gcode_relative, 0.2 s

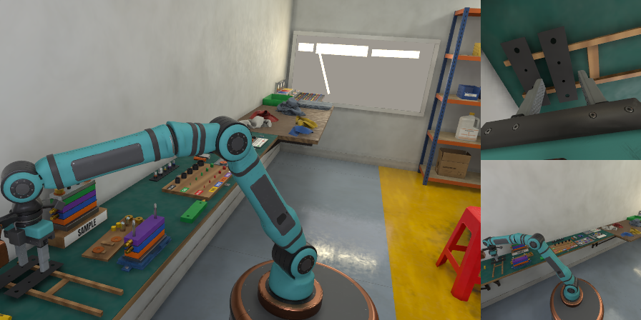R 849 370 857, 0 0 -100, -92 39 0, 56. Base. Camera 435 1218 1442, -11 -94 -32, -99 9 6

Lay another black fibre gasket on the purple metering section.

G91 G1 X-0.2 Y0.2 Z-8.8
